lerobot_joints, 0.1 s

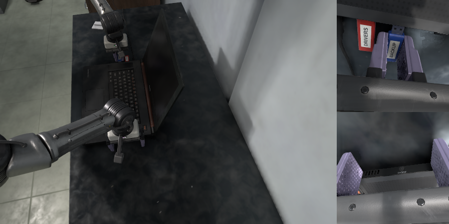R joints 71 49 -97 89 77 -68 -52, 532 -318 22, 0 0 -100, -100 -8 0, 94. L joints 61 32 -86 97 65 -82 -19, 489 125 23, 0 0 -100, -100 -9 0, 17. Torso joints 304. Base. Camera 639 -714 755, 5 57 -82, 100 -9 0
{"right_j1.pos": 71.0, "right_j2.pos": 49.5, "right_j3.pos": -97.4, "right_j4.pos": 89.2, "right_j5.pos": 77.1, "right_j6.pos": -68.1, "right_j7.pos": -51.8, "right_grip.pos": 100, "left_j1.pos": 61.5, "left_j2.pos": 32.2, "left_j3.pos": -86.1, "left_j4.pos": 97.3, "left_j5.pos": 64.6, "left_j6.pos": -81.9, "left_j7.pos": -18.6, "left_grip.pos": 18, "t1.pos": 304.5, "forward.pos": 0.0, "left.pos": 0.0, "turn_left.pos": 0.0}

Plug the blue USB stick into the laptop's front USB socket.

{"right_j1.pos": 70.9, "right_j2.pos": 49.5, "right_j3.pos": -97.4, "right_j4.pos": 89.3, "right_j5.pos": 77.1, "right_j6.pos": -68.0, "right_j7.pos": -51.3, "right_grip.pos": 100, "left_j1.pos": 61.5, "left_j2.pos": 31.1, "left_j3.pos": -86.1, "left_j4.pos": 96.8, "left_j5.pos": 64.5, "left_j6.pos": -82.2, "left_j7.pos": -18.1, "left_grip.pos": 0, "t1.pos": 304.4, "forward.pos": 0.0, "left.pos": 0.0, "turn_left.pos": 0.0}
